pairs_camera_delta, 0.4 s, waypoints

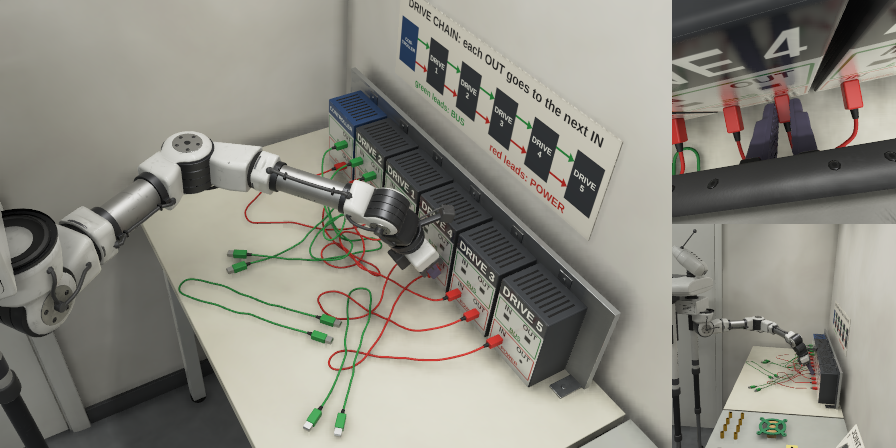R 183 86 1384, 44 48 76, 47 60 -65, 14. Base. Camera 1053, 1 -74 -68

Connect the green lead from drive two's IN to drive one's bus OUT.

position x=-2 y=-3 z=-4 rotation rx=+0.0 ry=+0.0 rz=+0.1 grip=+13
